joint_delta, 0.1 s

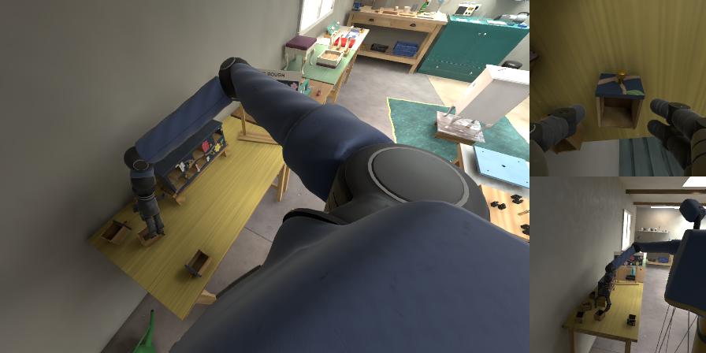R joints 84 22 -113 99 -43 -2 -18, 695 103 88, -2 40 -92, -100 -5 0, 83, tips 0 -54 177, 15 52 178, -15 52 178. Torso joints 907. Base. Camera 111 -57 865, 43 -42 -80, -70 -71 0

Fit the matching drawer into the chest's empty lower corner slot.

R480497494485512491484501t500500500i500500500m500500500 B500500500
